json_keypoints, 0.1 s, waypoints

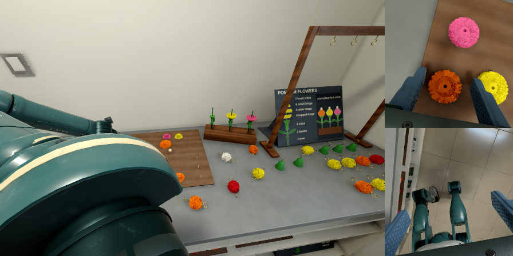R 388 -151 374, 0 0 -100, 0 -100 0, 110. L 122 660 65, 28 50 -82, 89 -46 2, 61. Base. Head 55 32. Camera 81 73 496, 49 69 -54, 82 -58 0
{"right": {"points": [388.2, -151.2, 494.2, 388.2, -86.2, 374.2, 388.2, -216.2, 374.3]}, "left": {"points": [88.1, 599.9, 163.7, 157.3, 640.9, 66.0, 85.8, 678.2, 64.3]}, "base": [0.0, 0.0, 0.000], "head": [0.955, 0.565]}

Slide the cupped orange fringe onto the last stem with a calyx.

{"right": {"points": [388.2, -151.2, 493.2, 388.1, -86.2, 373.2, 388.1, -216.2, 373.3]}, "left": {"points": [87.2, 600.4, 148.7, 156.7, 640.6, 50.9, 86.4, 678.6, 49.3]}, "head": [0.942, 0.560]}
